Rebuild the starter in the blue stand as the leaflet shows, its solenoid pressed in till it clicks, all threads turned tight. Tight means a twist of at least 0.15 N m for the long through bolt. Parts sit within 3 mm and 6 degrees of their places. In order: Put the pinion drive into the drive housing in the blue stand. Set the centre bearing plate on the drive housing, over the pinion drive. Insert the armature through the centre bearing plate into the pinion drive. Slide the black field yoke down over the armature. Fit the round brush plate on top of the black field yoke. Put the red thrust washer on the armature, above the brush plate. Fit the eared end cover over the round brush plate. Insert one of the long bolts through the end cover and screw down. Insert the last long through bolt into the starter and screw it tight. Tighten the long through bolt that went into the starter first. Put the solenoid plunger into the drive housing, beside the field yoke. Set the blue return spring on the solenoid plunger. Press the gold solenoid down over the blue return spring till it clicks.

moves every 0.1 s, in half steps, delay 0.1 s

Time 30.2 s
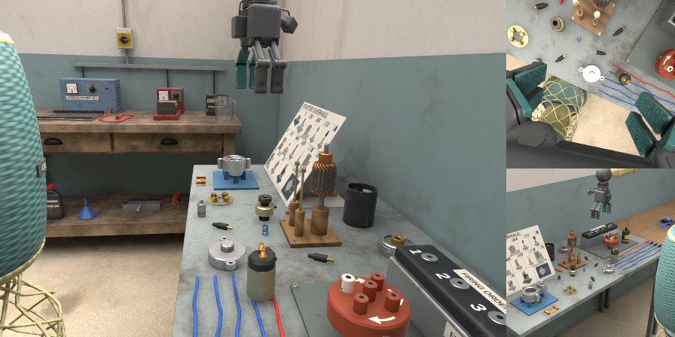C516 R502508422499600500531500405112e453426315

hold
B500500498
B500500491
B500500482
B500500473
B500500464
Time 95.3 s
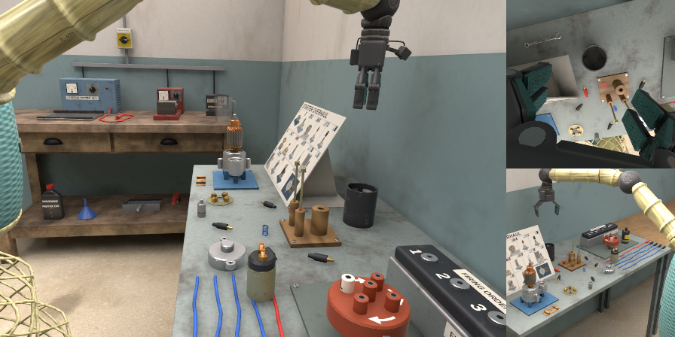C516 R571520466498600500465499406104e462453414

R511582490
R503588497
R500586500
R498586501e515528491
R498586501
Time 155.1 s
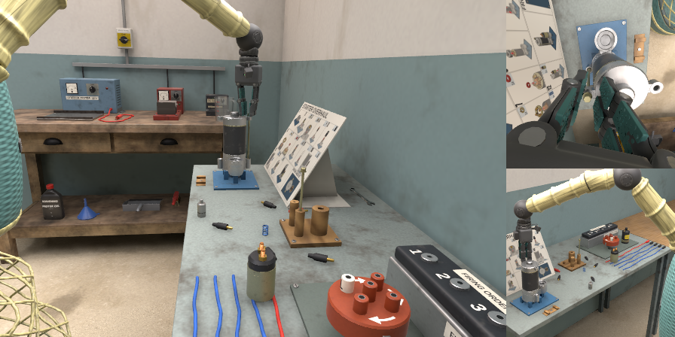C516 R496533547499600500402500522021e411427476

R511500499500400500500e556506450
R510500502500398500500e558510449
R511500505500400500500e556514456
R509500506500400500500e553516460
R506500508500400500500e550520463
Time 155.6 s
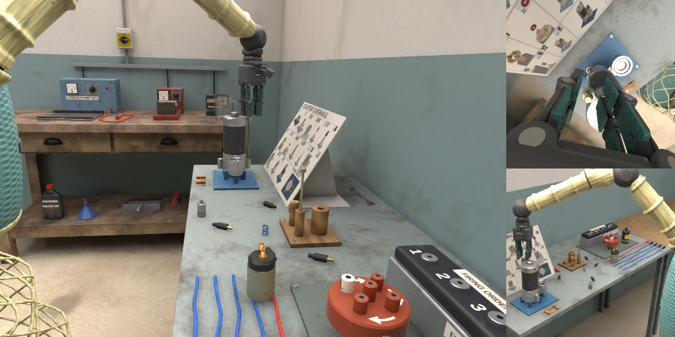C516 R499533547500600500425499434030e425429464

R506500510500398500500e548524465
R503498511500398500500e547524469
R501500513500400500500e544526472
R499500512500400500500
R497502512500398500500
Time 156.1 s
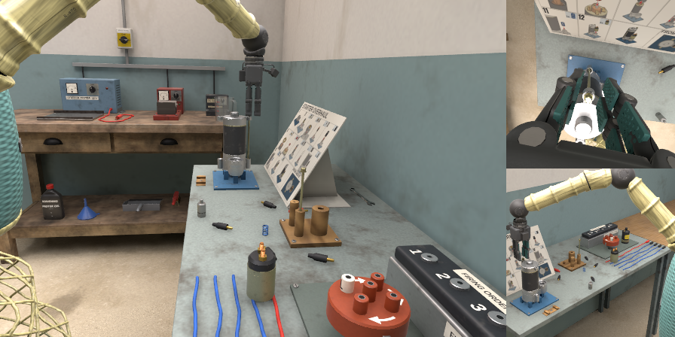C516 R500533550499600500510500400030e438435455

R496500509500398500500
R494500509500400500500e537530474
R492498508500400500500e537530474
R490500506500398500500e533528477
R488500505500398500500e530526479
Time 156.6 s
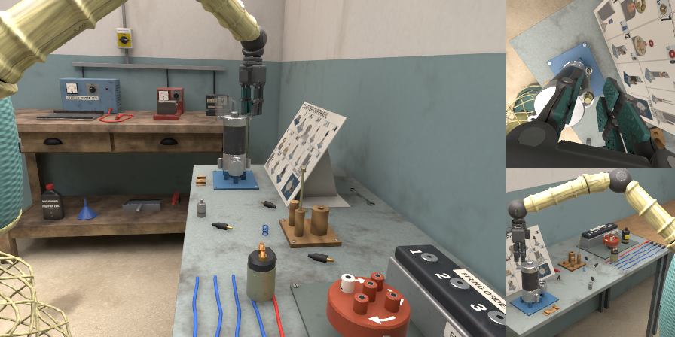C516 R499533552500600500587500450030e447443448

R487500503500400502497e528528478
R488500499500400502500e528526478
R488502499500402500491e526526480
R490502498500420500500
R492502498500444500500
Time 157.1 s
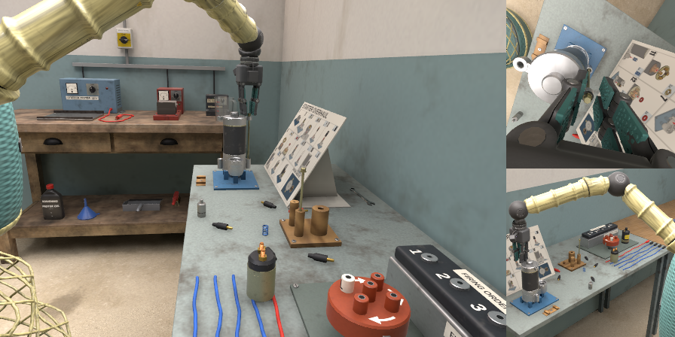C516 R496533552499600499592501539021e455450442

R496500499500470500500
R500500500500490500500
hold
hold
R498498500500500500479
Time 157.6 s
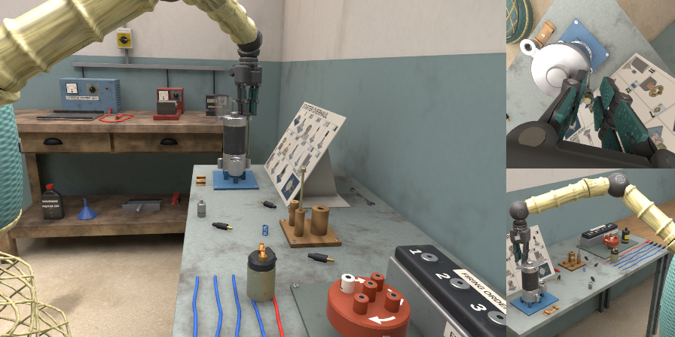C516 R495534552499600499583501556021e456451441

hold
hold
hold
R500500502500504500500
R501500502500524500500
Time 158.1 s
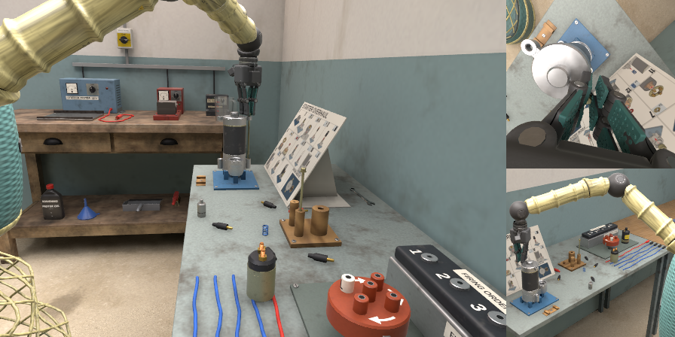C516 R495533552499600499583501556009e456451441

R505498503502548500500
R507500504500574500500e485484511
R510500502500590500500e479480517
R510500500500598500500e474474520
R511500499499600498500e472474522
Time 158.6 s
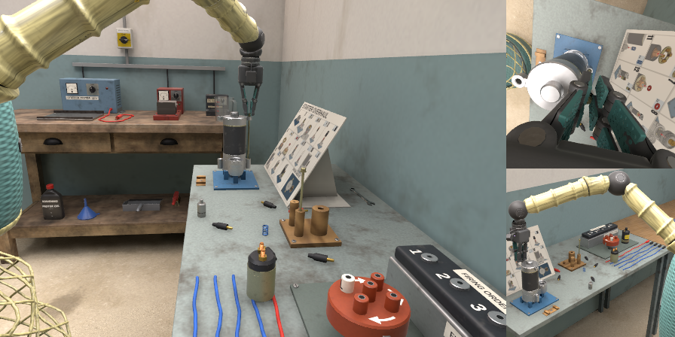C516 R497534553499600500600501499009e453448444

R509500496498600500500
R508500494500600500500
R506500493500600500500
R504500491498602500500e465474524
R502500490498602500500e465474524
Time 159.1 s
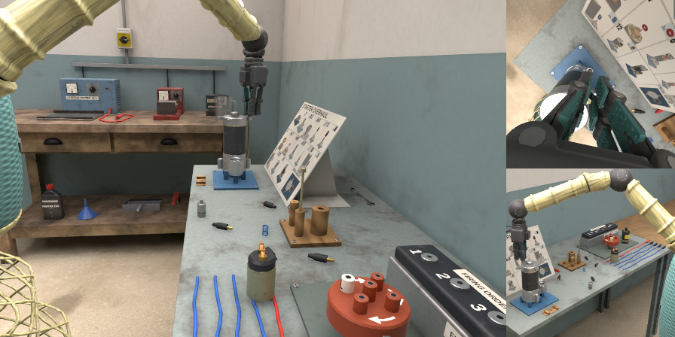C516 R500534551499600501558501418009e445440449

R500500490498600500500e463474526
R499500489498600500500e460472529
R497500489498600500500e457474531
R494500490498600500500e454476534
R492500492498600501500
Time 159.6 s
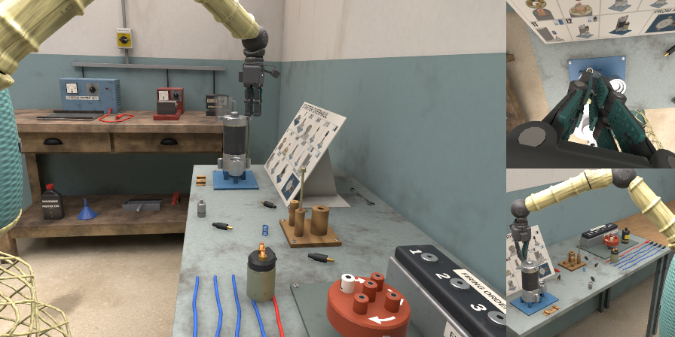C516 R500534548500600500467500406009e435433456

R489500493498600501500
R489498495498600500500
R488498497498600500500e449484541
R486500499500600500500e452488542
R487500501500600500500e448492545
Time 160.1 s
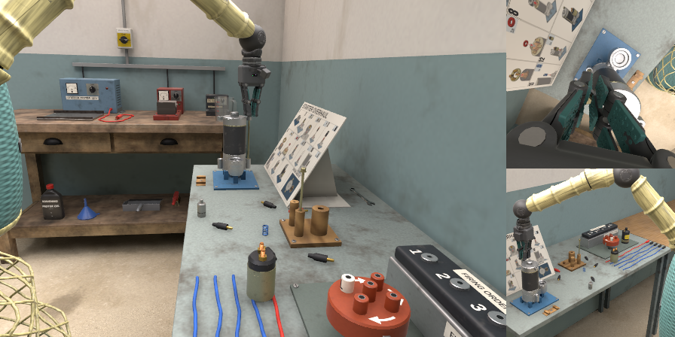C516 R498534546499600499404499471009e422428466

R487498503500596500500e449498547
R489498503500580500500e459502541
R493498504500558500500e469502531
R495498503500530500500
R497498503500510500512
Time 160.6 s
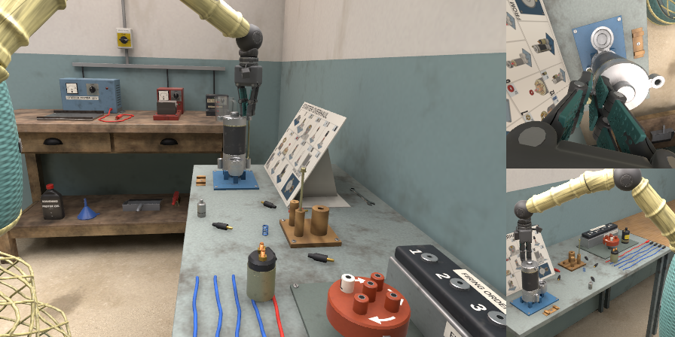C516 R496534546499600499409500542009e410427477

hold
hold
hold
R500500498500494500500
R502500499500478500500
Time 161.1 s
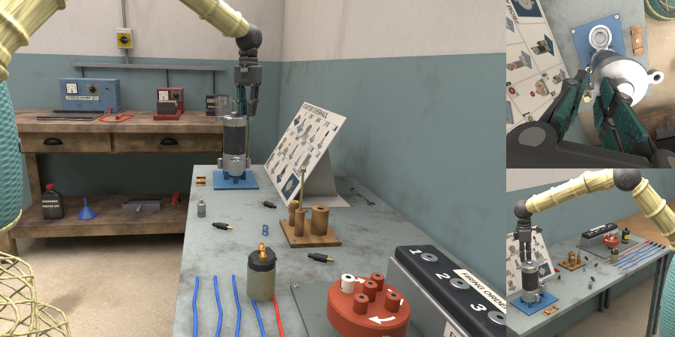C516 R495534547499600499410500543021e409427478

R504498499500456500500
R509498498500430500500
R509500498500410500509e551502453
R511500499500400500500e558506451
R512500501500400500500e555510454
